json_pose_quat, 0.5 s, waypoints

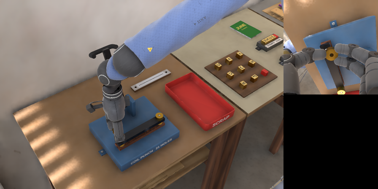R 610 260 909, -1 1 -100, 94 -35 -1, 15, tips 0 -20 158, 15 17 160, -15 18 160. Camera -11 579 1779, 58 -40 -71, -57 -82 -1
{"arm": {"position": [0.610, 0.260, 0.909], "rotation": [0.006, -0.821, -0.571, 0.003], "gripper": 0.015, "thumb": [0.000, -0.020, 0.158], "index": [0.015, 0.017, 0.160], "middle": [-0.015, 0.018, 0.160]}}

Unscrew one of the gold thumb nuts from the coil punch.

{"arm": {"position": [0.639, 0.267, 0.905], "rotation": [0.002, -0.994, -0.110, 0.006], "gripper": 0.000, "thumb": [0.000, -0.011, 0.153], "index": [0.015, 0.009, 0.155], "middle": [-0.015, 0.008, 0.154]}}
